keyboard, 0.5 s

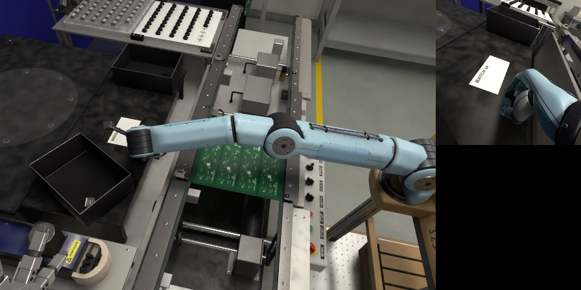R -215 866 698, -35 93 9, 24 0 97, 8, tips 17 30 106, 18 62 108, 6 43 71, -10 41 62, -21 39 56. Camera 867, 6 77 64, 100 -8 0

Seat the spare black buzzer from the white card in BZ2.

> r14 x8 thumb 0 1 -1 index 0 -1 0 middle 0 0 -4 ring 0 0 -3 little -1 0 -2
